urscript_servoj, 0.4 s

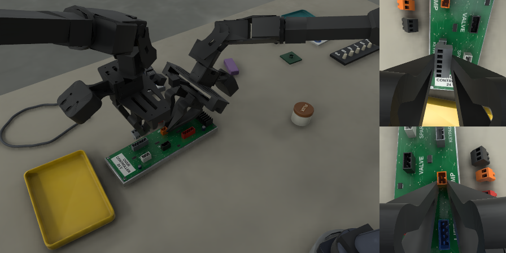R joints 55 59 41 37 59 115, 354 132 24, -20 61 -76, 96 28 -3, 8. L joints 46 11 108 -2 59 153, 332 198 63, 4 0 -100, -96 -28 -4, 14. Camera -86 276 506, 64 -27 -72, -38 -92 1
servoj([0.9573, 1.0266, 0.7212, 0.6519, 1.0312, 2.0133]) # right
rq_move(223) # right
servoj([0.8027, 0.1938, 1.8809, -0.0378, 1.0362, 2.6785]) # left
rq_move(201) # left

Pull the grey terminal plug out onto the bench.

servoj([0.9571, 1.0270, 0.7202, 0.6524, 1.0320, 2.0129]) # right
rq_move(255) # right
servoj([0.7857, 0.1934, 1.8706, -0.0288, 1.0440, 2.6449]) # left
rq_move(240) # left
